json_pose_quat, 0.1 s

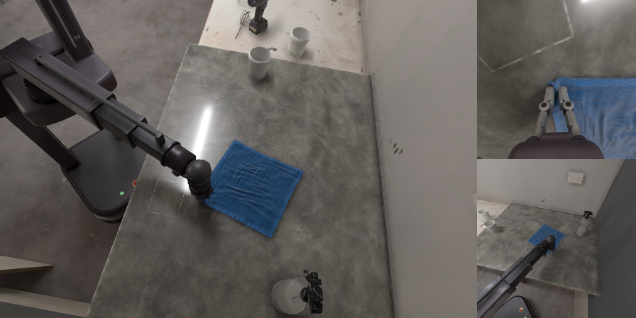R 727 160 915, 1 -3 -100, -32 95 -4, 6. Camera 1000 -11 1809, -30 37 -88, 68 73 8
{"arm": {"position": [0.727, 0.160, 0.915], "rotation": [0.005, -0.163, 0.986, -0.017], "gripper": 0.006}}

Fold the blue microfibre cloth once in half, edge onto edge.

{"arm": {"position": [0.725, 0.165, 0.917], "rotation": [0.016, -0.163, 0.983, -0.081], "gripper": 0.007}}
